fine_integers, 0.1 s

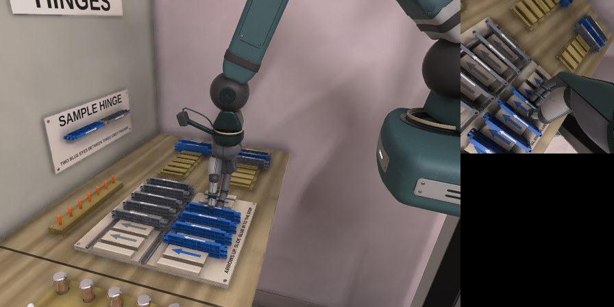R 449 143 47, -8 60 -80, 11 -79 -60, 17, tips 15 31 125, 24 63 125, 7 63 125. Base. Camera 215 647 414, 34 -85 -41, -92 -39 4
44882,14334,4750,-24912,-1657,550,1697,1487,3078,12463,2393,6258,12505,659,6293,12535,0,0,0

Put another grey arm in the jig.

44884,14338,4843,-24913,-1659,546,1600,1491,3265,12415,2395,6269,12514,658,6323,12542,15,0,1
